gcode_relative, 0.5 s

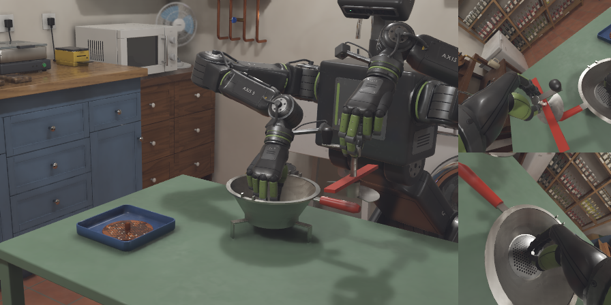R 465 31 57, 0 0 -100, 94 35 0, 3, tips 15 36 124, 24 53 125, 6 55 125, -10 42 56, -22 41 51. L 465 230 235, 1 -3 -100, -99 -17 0, 15, tips 14 -31 124, 24 -60 126, 6 -62 125, -10 -43 56, -22 -42 51. Base. Camera 1407 837 531, -68 -68 -27, -71 70 2

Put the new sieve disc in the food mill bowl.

T1 G91 G1 X0.5 Y0.6 Z3.0 A0.0 B0.0 C0.0 S38.7
T1 M100 (thumb) -1.0 -25.4 1.3
T1 M100 (index) 2.2 26.3 0.2
T1 M100 (middle) 0.0 26.1 0.3
T1 M100 (ring) 0.1 -3.2 3.2
T1 M100 (little) 0.6 -3.0 3.0
T2 G91 G1 X0.0 Y0.0 Z0.0 A0.0 B0.0 C0.0 S0.4
